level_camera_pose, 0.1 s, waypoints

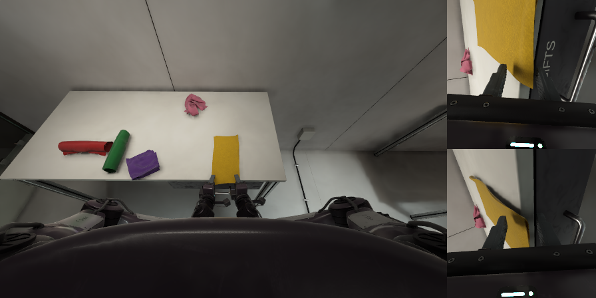R 66 757 276, -13 52 84, 0 85 -53, 44. L -53 758 275, 12 53 84, 1 85 -53, 44. Base. Head 0 58. Camera 1641, 0 85 53, 100 0 0
R517689319487552584500585447044 L487689319512553584501585447044 B500500500 E500500

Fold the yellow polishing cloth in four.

R516689318487553584501585447004 L487689318512553584501585447004 E500495
